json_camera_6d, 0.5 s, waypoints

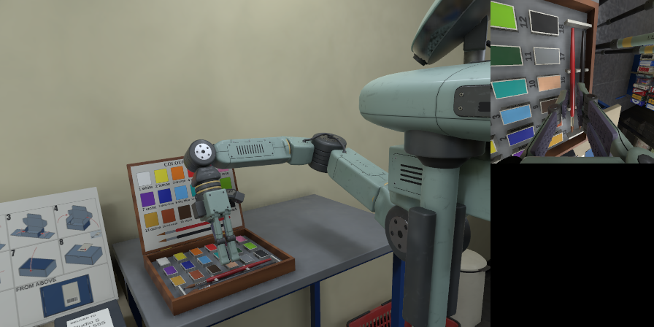R -43 212 784, 28 93 -23, 41 -33 -85, 14. Base. Camera 422, -6 -98 -20
{"arm": {"position": [-0.043, 0.212, 0.784], "rotation": [0.866, -0.147, 0.478, 0.412, -0.330, -0.849], "gripper": 0.014}, "base": [0.000, 0.000, 0.000]}

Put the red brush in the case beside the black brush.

{"arm": {"position": [-0.048, 0.196, 0.783], "rotation": [0.865, -0.148, 0.479, 0.425, -0.288, -0.858], "gripper": 0.054}, "base": [0.000, 0.000, 0.000]}
